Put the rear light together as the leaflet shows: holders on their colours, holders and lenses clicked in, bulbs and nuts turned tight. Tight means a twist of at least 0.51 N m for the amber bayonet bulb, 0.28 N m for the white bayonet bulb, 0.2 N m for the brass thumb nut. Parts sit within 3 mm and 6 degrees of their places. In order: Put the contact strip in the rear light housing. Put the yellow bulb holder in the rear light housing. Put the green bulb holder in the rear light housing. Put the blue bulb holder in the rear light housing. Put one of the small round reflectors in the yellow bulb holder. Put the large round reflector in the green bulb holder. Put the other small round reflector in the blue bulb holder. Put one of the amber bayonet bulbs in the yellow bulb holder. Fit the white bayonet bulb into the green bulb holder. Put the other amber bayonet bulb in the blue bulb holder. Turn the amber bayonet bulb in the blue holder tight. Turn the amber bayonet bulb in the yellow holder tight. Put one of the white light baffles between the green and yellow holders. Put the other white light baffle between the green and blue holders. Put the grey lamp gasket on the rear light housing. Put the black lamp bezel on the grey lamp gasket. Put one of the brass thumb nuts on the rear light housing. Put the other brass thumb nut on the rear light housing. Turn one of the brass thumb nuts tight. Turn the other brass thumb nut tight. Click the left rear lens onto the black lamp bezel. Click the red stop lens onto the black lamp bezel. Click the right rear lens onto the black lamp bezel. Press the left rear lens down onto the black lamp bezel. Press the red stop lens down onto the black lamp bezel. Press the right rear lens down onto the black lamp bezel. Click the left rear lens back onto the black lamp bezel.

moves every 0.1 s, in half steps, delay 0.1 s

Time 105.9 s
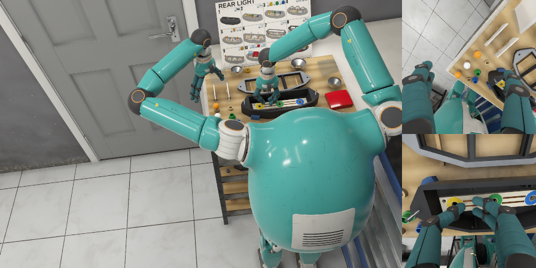C552 R536786513500600500600500506012t500485645i512514646m488514647e591682494 L477755510500600500573500568126t500576646i512426647m488426647e425715459

hold
R497508500
R494514497
R494512497
R497508500
R501506501
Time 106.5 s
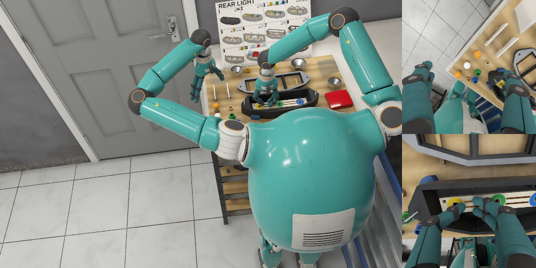C552 R535788512500600500600500506012t500485645i512514646m488514647e590684495 L477755510500600500573500568126t500576646i512426647m488426647e425715459

hold
hold
R499500501
hold
R499500501
